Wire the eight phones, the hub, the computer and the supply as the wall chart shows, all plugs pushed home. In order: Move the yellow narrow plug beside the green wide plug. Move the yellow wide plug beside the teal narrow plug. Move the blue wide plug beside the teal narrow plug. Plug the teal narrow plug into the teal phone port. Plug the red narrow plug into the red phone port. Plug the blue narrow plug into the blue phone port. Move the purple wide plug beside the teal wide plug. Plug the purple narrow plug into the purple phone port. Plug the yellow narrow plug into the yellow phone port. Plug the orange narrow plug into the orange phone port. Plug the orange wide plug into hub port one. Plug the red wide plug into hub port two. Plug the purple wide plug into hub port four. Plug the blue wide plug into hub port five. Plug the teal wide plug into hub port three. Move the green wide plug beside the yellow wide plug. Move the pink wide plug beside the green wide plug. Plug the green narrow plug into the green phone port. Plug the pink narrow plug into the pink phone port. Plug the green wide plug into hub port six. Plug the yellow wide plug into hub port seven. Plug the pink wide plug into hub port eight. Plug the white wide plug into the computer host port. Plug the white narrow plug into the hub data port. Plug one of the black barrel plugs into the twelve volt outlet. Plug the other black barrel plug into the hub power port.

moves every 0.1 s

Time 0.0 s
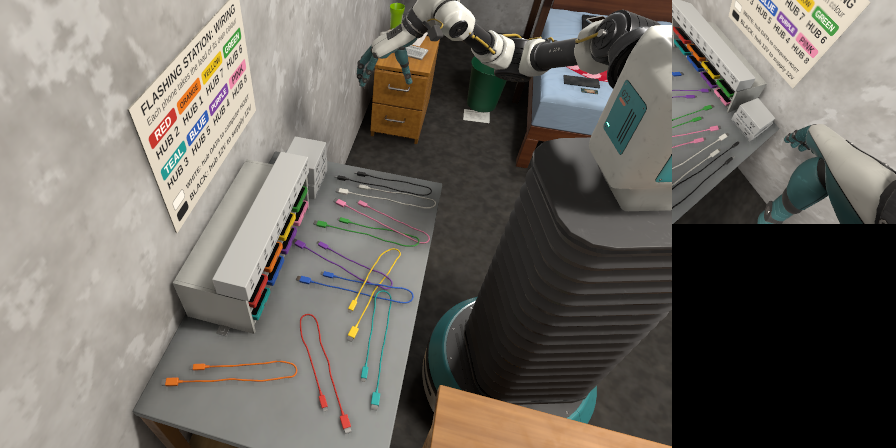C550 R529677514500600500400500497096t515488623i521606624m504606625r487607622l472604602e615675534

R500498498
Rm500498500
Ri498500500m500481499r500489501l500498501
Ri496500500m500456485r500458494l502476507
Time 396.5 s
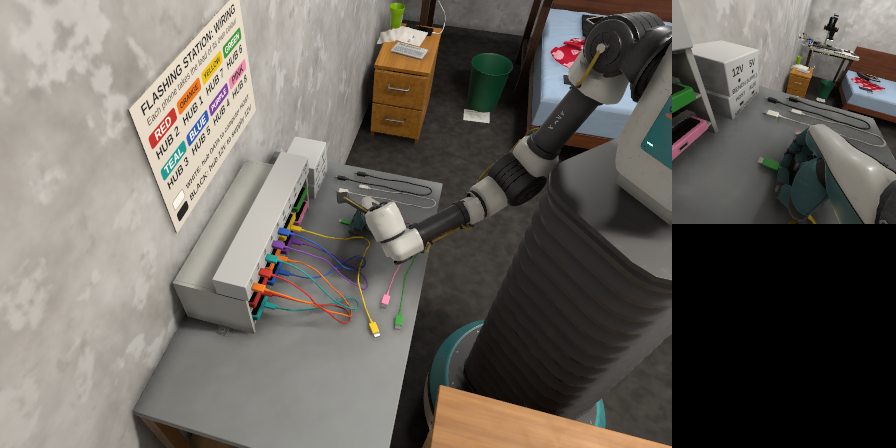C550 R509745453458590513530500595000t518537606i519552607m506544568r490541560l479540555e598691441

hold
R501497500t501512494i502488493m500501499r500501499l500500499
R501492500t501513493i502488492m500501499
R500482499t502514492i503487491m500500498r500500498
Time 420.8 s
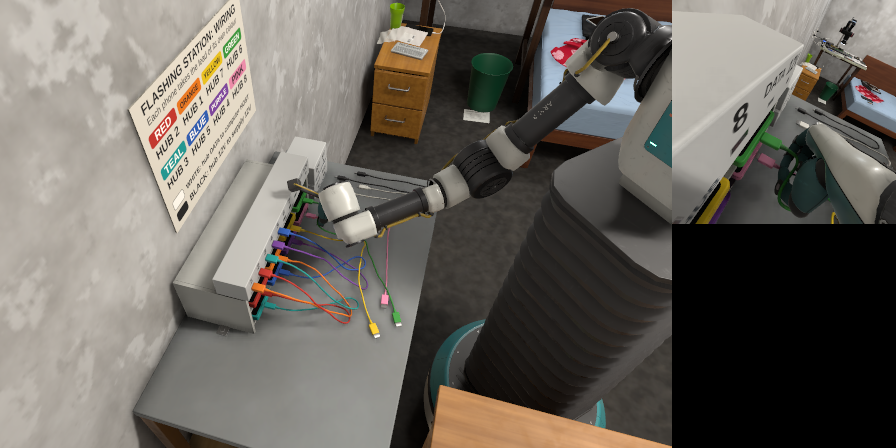C550 R489736450472596503525504597000t517539607i519551608m507545563r490543556l478542551e574679435

hold
R487494501499499502500
R488494501497499503500
R489495501495500503500
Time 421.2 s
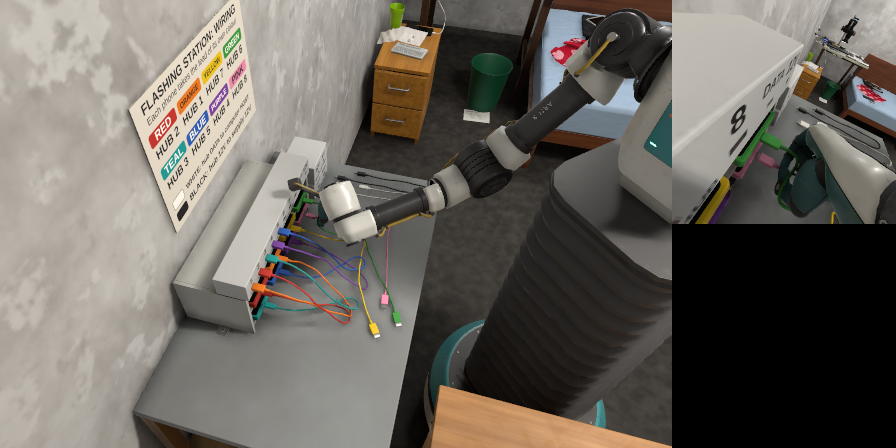C550 R489736450471596502524505597000t517539607i519551608m507545563r490543556l478542551e575680436

R490495501493500503500
R491495501494500503500
R491495501500500501500
R490496500505500500500
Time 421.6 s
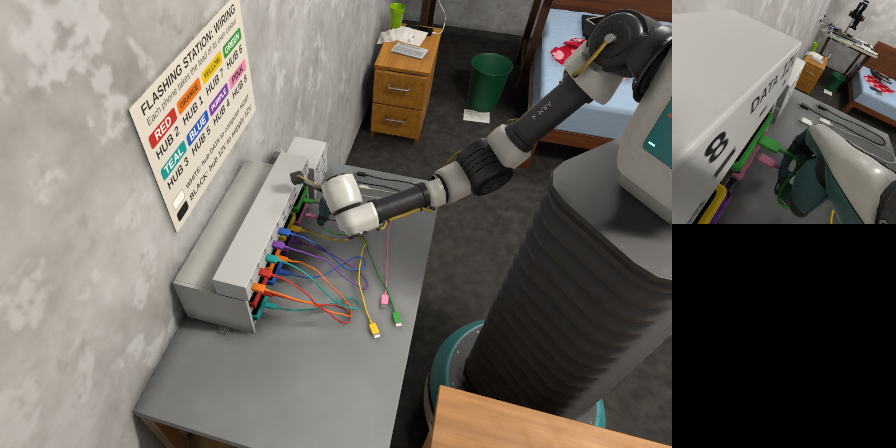C550 R489736450469595496524512596000t517539607i519551608m507545563r490543556l478542551e576681439

R490496499508500499500
R491495499509500499500
R491495498510499498500
R491495498509499499500
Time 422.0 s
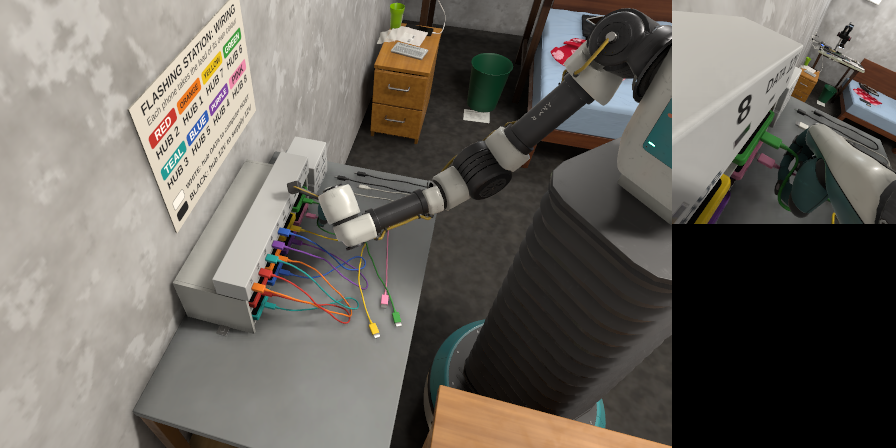C550 R489736450472596506525501597000t517539607i519551608m507545563r490543556l478542551e574679434

R491495499503500500500
R491495501497500502500
R491495501494500503500
R491495502494500503500
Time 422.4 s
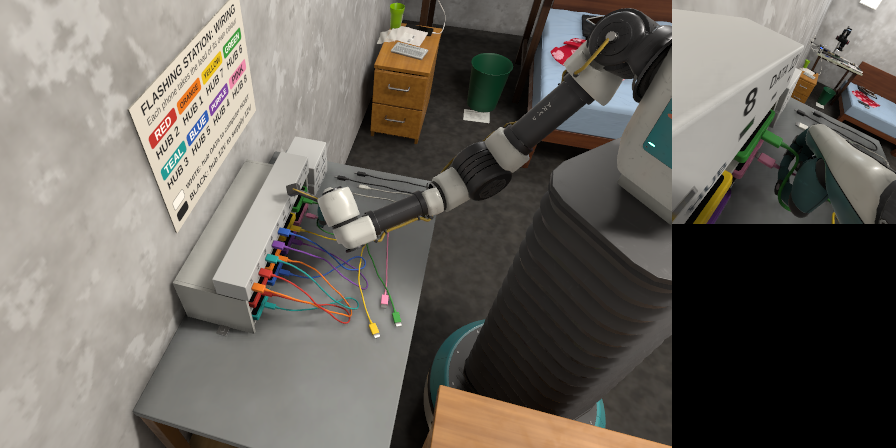C550 R489736450472596507524500597000t517539607i519551608m507545563r490543556l478542551e574679434

R491495501496500502500
hold
hold
hold
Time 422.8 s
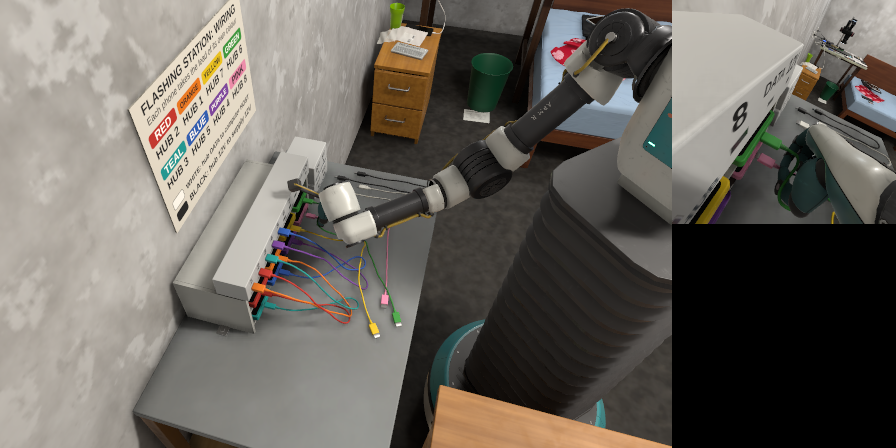C550 R489736450472596503525504597000t517539607i519551608m507545563r490543556l478542551e574679435

Rt503517488i504483487m500500499
Rt502515490i503485489
Rt502513492i503487491
Rt502512492i503488491
R492495500t502511493i503488492
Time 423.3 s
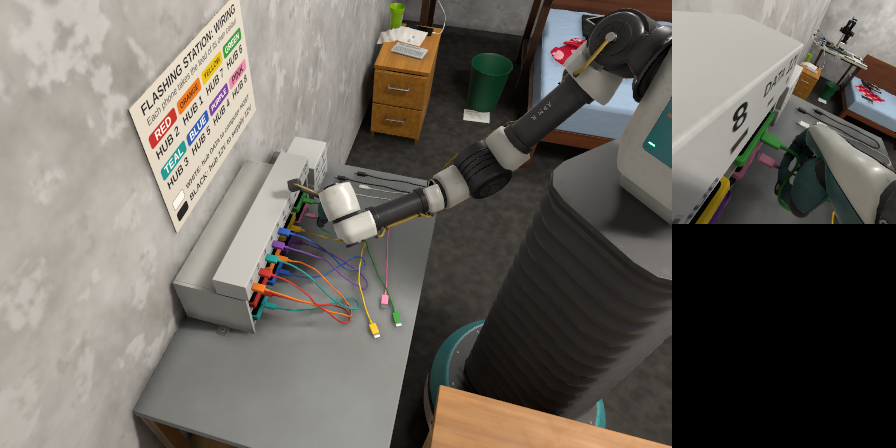C550 R489736450472596503525504597000t517539607i519551608m507545562r490543556l478542551e575679435

R493495499i503489492
R495496499t501510494i502489493
R496496499i502490493
R497496499
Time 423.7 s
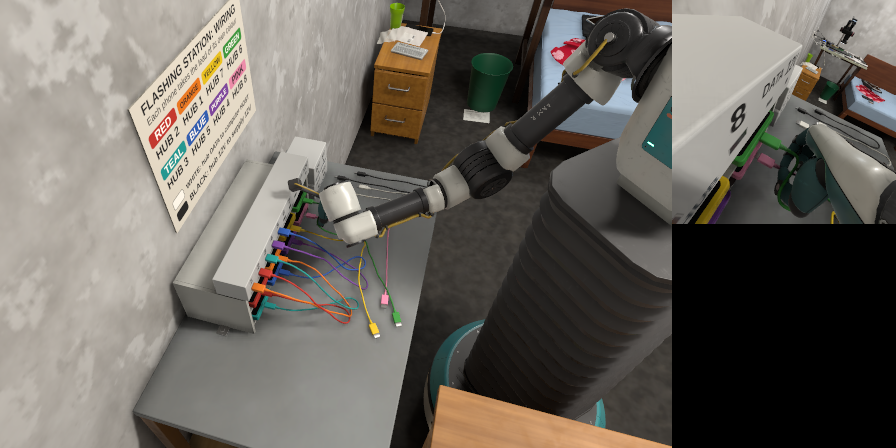C550 R489735450471596503525504597000t517539607i519551608m507545562r490543556l478542551e575680436

R498497498t501509494
R499497498i502490494
R501497498
R504497497
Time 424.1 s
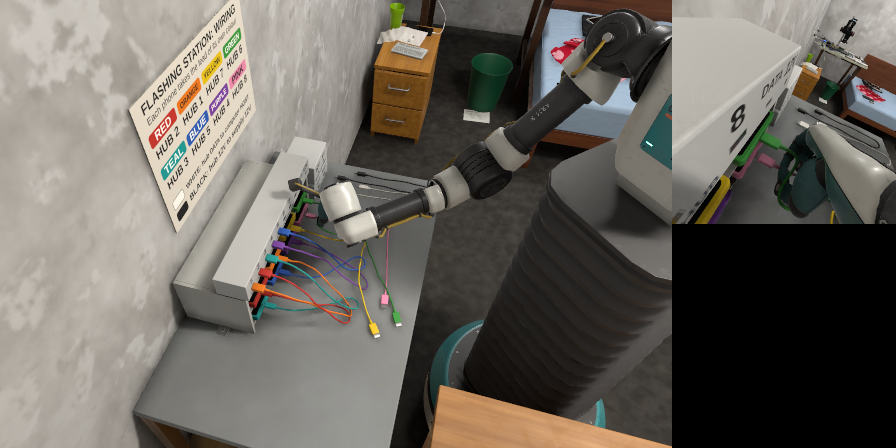C550 R489735450471596503524504597000t517539607i519551608m507545562r490543556l478542551e576680436

R509498497t501508495i502492494
R512498497t501506497i501494496
R512498497t501505497i501495497m500500501
R507498498m500500502r500500501l501499501
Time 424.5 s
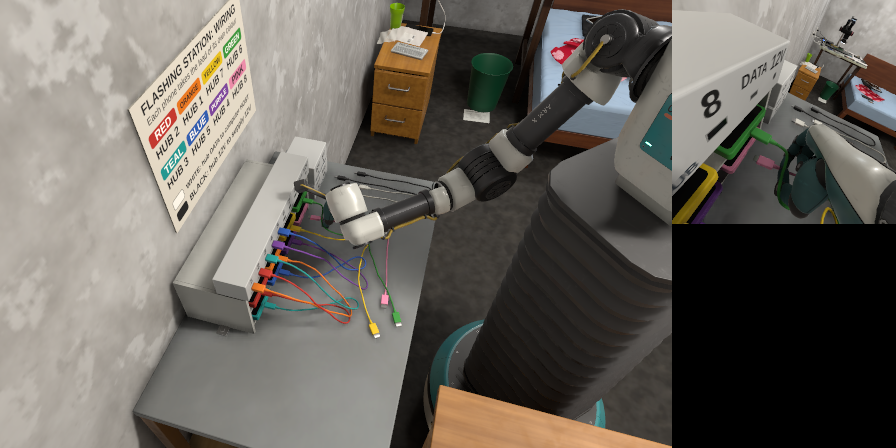C550 R492735449471596503524504597000t517538607i519551608m507545562r490543556l478542551e579683436

hold
Rm500500502r500499501
hold
hold
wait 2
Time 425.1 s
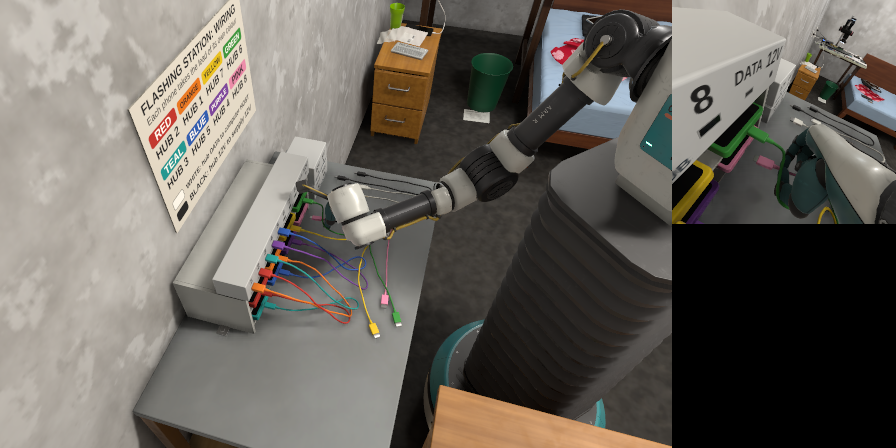C550 R493735448471596503524504597000t517538607i519551608m507545565r490542558l478541552e580683437

R500498500502501500500t501507496i502493495l500500501
R499499501503502500500t501511494i502490493
R498500501504502500500m500500499r500501499l500500499
R498500501504502500500l500501499
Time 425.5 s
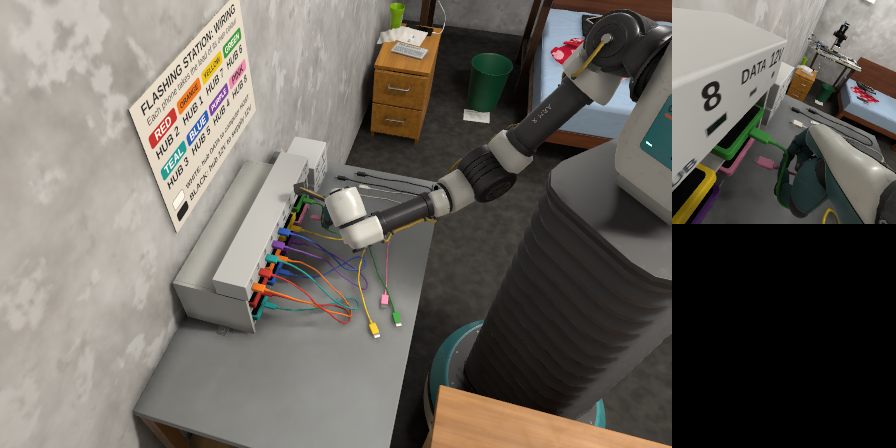C550 R492735449471595508527500596000t517538607i520551608m507545564r490543557l478541552e578682435

R497499501504503500500m500500498l500501499
R498499502504503500500r500500499
R497499502504503500500
R497499502503502499500
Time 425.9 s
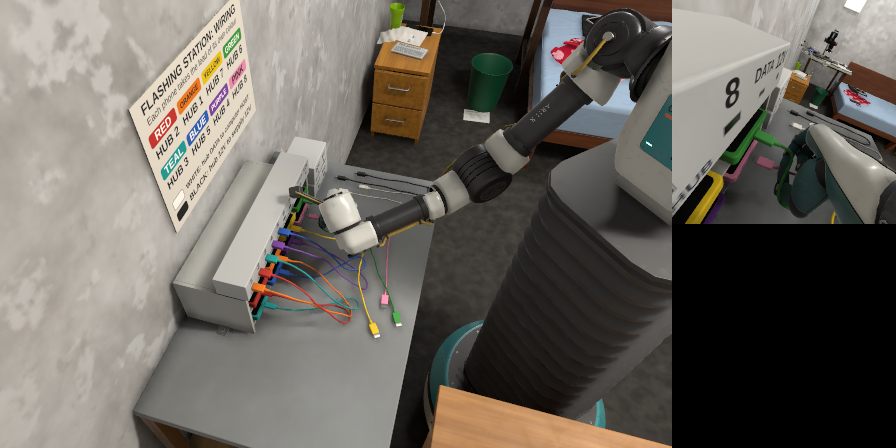C550 R490736450472595515531495595000t518538607i520551608m507545563r490543556l478542551e575679432

R496498502502501500500l501500499
R496498502
R496498501
R496498501
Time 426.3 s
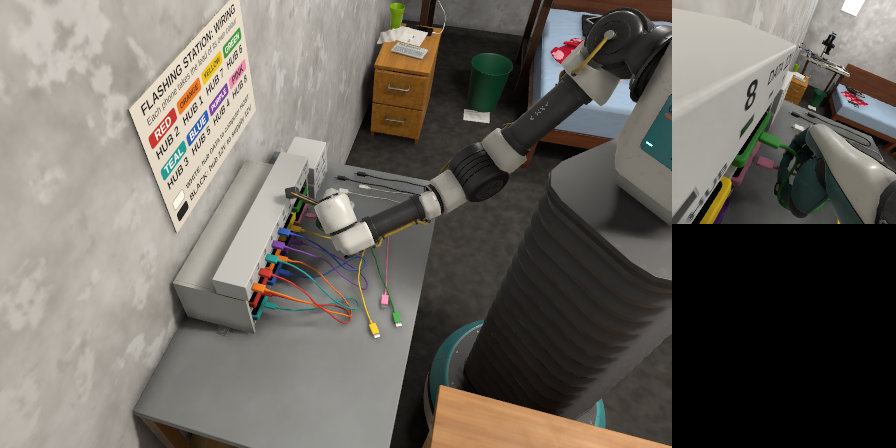C550 R489736451473595516531493595000t517539607i520551608m507545563r490543556l478542551e572677431

R495497501t501513492i502488491
Rt502514491i503486490
Rt502516489i503485488
Rt503518488i504483487
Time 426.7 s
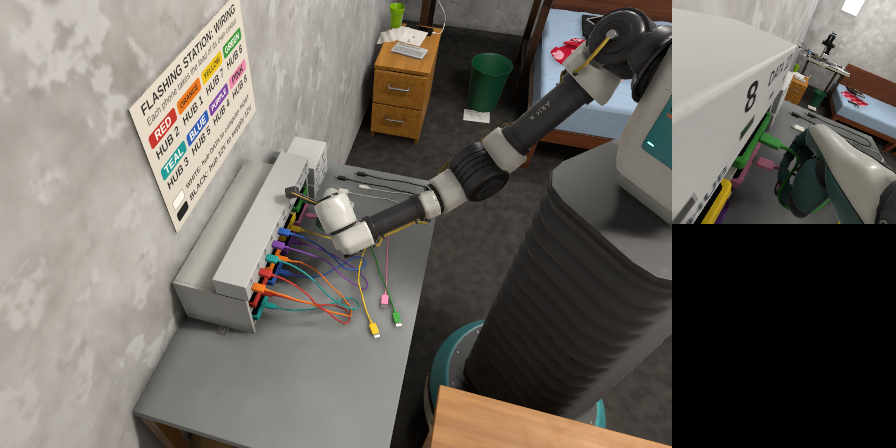C550 R489736451473595516531493595000t517539607i519551608m507545563r490543556l478542551e571677431

Rt503520486i504482485
Rt504521485i505481484
Rt503519487i504482486
Rt503516489i504484488
Rt502514491i503486490
Rt502513492i503487491
Rt502512493i503488492
R497497499t502511493i503489492
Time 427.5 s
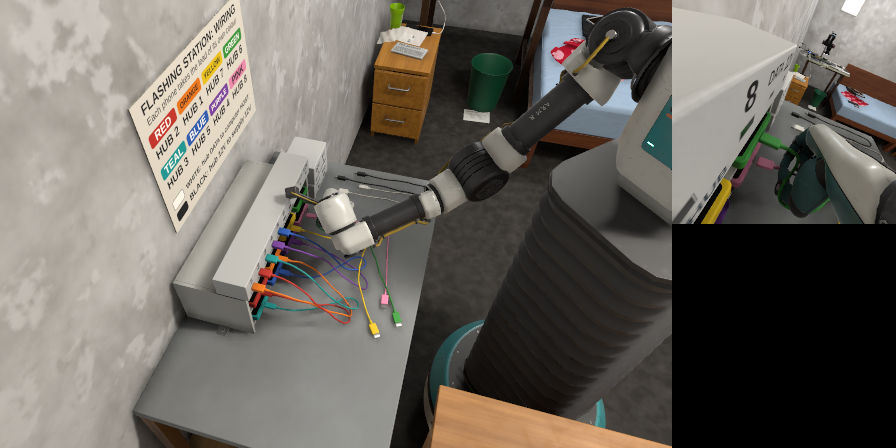C550 R489736451473595516531493595000t517539607i519551608m507545563r490543556l478542551e572677431

R498497499
R500497498t502510494i503490493
R501497498i502490493
R505498498
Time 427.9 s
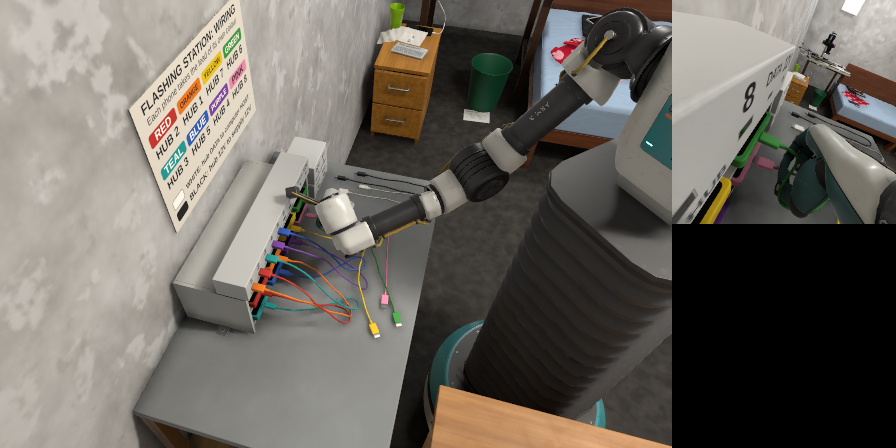C550 R489736451472595516531493595000t517539607i519551608m507545563r490543556l478542551e572677431

R508498497
R512498496t501508495i501492495
R512497497t501506496i501494496
R509498498t500505497m500500501l500500501
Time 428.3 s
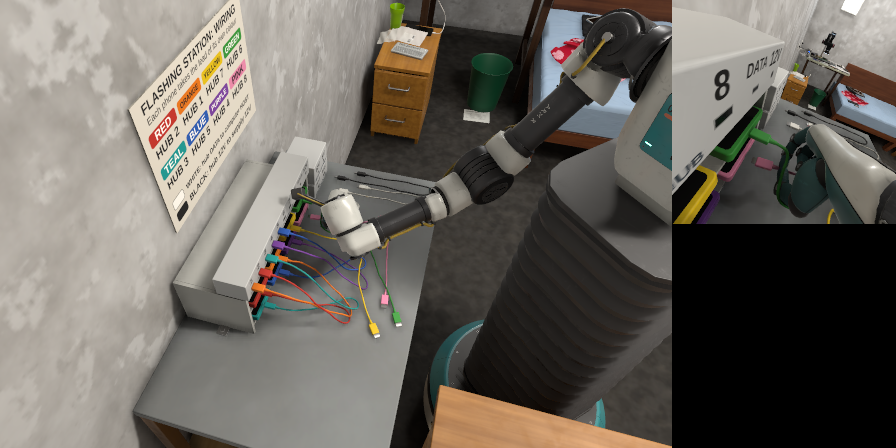C550 R492736450472595516531494595000t518538608i521551608m507545563r490543556l478542551e576680432

Rr500500501
Rm500500502l500499501
hold
hold
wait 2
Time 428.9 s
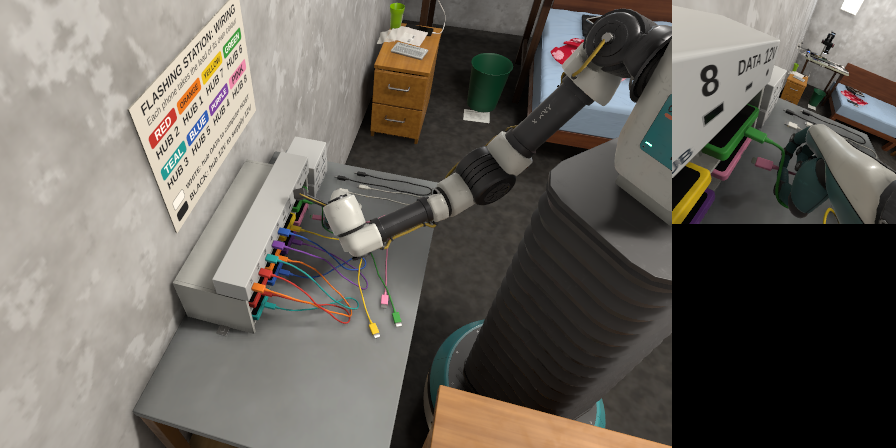C550 R493736450472595516531493595000t518538608i521550608m507545565r490543557l478541552e577681432

R499498500499502500500t500507495i500493495r500500501l501500501
R497498501498504499500t501511493i501490493
R496498501498505499500m500500499r500500499l500501500
R496498501498505500500l500501499
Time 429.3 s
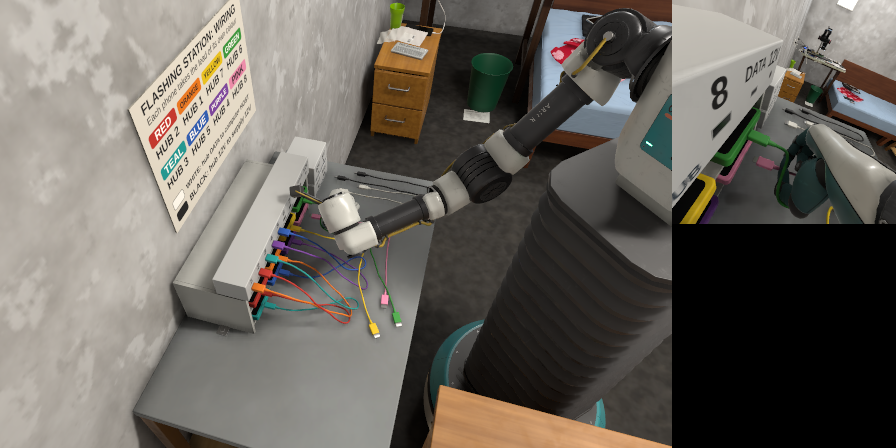C550 R492736450474595515536495593000t517538607i519550608m507545565r490542558l478541552e574678432

R496498501497504500500m500500498
R495497501498503500500l500500499
R495497501r499501499
R496498501
